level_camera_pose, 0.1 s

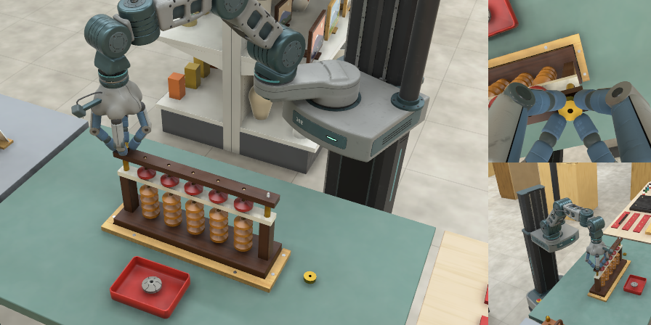R -255 820 1091, 0 100 0, -7 0 100, 20, tips 0 -19 157, 20 0 157, 0 20 157, -19 0 157. Base. Camera 1044, 1 62 78, 100 -1 0
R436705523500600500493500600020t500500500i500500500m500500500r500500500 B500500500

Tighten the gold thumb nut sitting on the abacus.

R436705523500600500516500599006t500512495i484500492m500484492r517500491
